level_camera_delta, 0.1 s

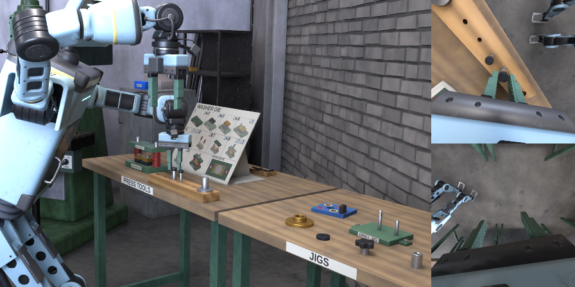R -121 145 1439, 0 100 -1, 77 -1 -64, 74. L -138 434 2045, -1 100 0, -98 -1 21, 21. Base. Camera 514, 0 17 99, 100 -2 0

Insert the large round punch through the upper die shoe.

R500500500 L500486500500500500479 B500500500
